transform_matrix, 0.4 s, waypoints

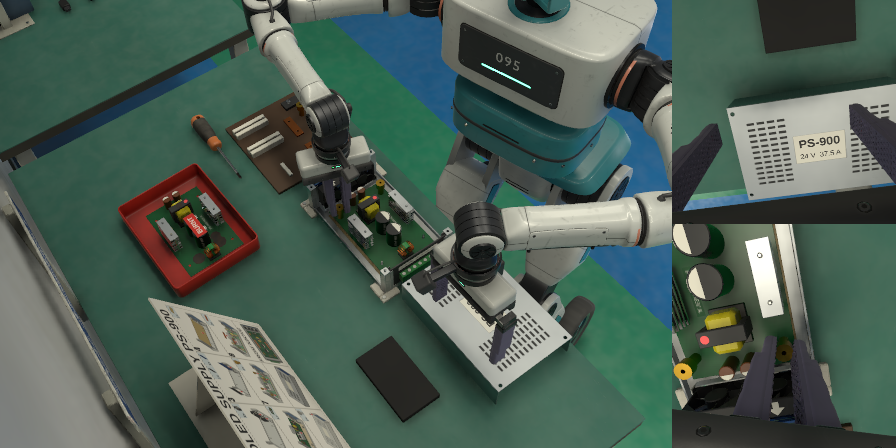R 408 -184 51, 0 0 -100, 83 -56 0, 16. L 519 191 168, 0 0 -100, -25 -97 0, 128. Base. Camera 1035 475 1267, -40 -43 -81, -65 75 -8
right matrix: 0.565 0.825 0.002 0.408 0.825 -0.565 0.001 -0.184 0.002 0.001 -1.000 0.051; gripper: 0.016
left matrix: 0.968 -0.249 -0.003 0.519 -0.249 -0.968 0.001 0.191 -0.003 0.000 -1.000 0.168; gripper: 0.128
base: 0.000 0.000 0.000

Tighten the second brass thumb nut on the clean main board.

right matrix: 0.938 0.347 0.002 0.408 0.347 -0.938 -0.001 -0.184 0.002 0.002 -1.000 0.051; gripper: 0.000
